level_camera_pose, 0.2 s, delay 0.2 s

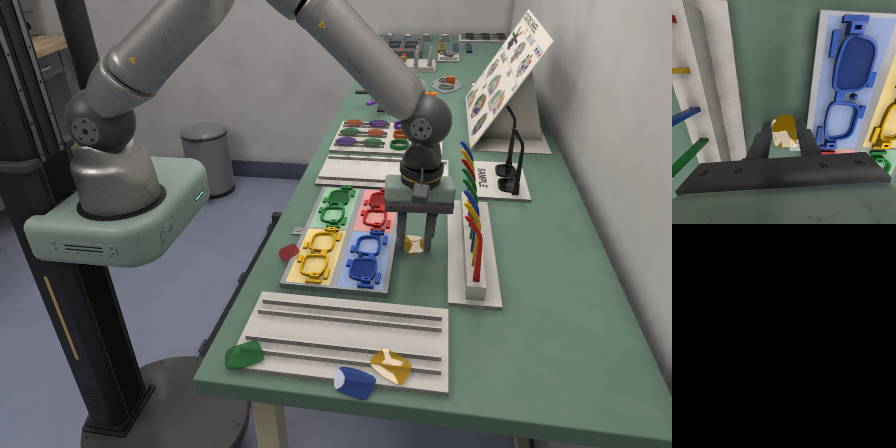R 123 500 765, -3 100 2, -100 -3 6, 34. Camera 522, -1 51 86, 100 3 0
R531625441497600502400497506034

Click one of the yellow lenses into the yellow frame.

R525618442497600503405498468031
